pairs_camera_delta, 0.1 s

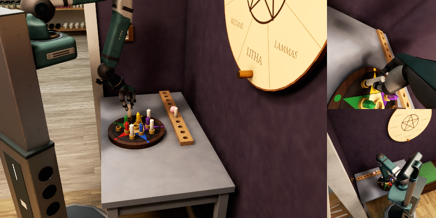R -167 -9 1485, 8 94 34, 70 -30 65, 5, tips 16 32 124, 17 59 126, 7 45 63. Base. Camera 782, 1 -89 -46

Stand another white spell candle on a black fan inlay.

position x=-1 y=+5 z=+2 grip=-5 thumb thumb_x=+3 thumb_y=+18 thumb_z=-6 index index_x=+2 index_y=-17 index_z=-7 middle middle_x=+0 middle_y=+0 middle_z=+0 | base forward=+0 left=+0 turn_left=+0.0
